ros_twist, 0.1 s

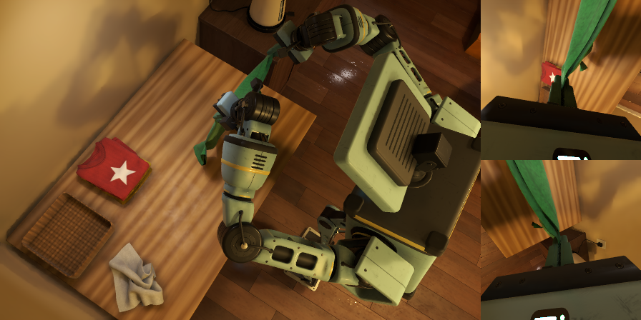R 576 -145 459, 52 3 -85, 85 0 52, 3. L 577 134 460, 53 -4 -85, -85 0 -53, 3. Base. Camera 323 573 1412, 13 -36 -92, -82 -56 10

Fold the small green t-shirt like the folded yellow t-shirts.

right_twist: {linear: {x: 0.000, y: 0.000, z: 0.000}, angular: {x: 0.00, y: 0.00, z: 0.00}}
right_gripper: {position: 0.000}
left_twist: {linear: {x: 0.000, y: 0.000, z: 0.000}, angular: {x: 0.00, y: 0.00, z: 0.00}}
left_gripper: {position: 0.000}
cmd_vel: {linear: {x: -0.266, y: -0.031}, angular: {z: 0.01}}
